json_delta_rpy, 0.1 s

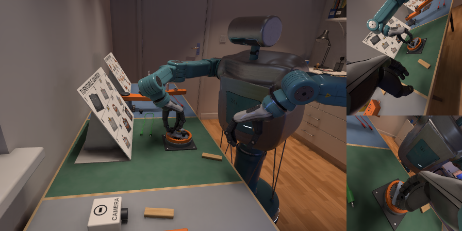R 552 -49 70, 0 0 -100, -100 9 0, 24, tips 15 27 125, 24 66 126, 6 66 125. L 502 250 133, 0 0 -100, -50 87 0, 29, tips 15 -25 124, 24 -69 125, 6 -68 125. Base. Camera 996 563 440, -54 -75 -38, -82 57 5

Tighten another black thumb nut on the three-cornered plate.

{"right": {"rotation": {"roll": 0.0, "pitch": 0.0, "yaw": -2.8}, "grip": 0.18, "thumb": {"thumb_x": 0.0, "thumb_y": -3.0, "thumb_z": 0.0}, "index": {"index_x": 0.0, "index_y": -1.8, "index_z": 0.0}, "middle": {"middle_x": 0.0, "middle_y": -1.3, "middle_z": 0.0}}}
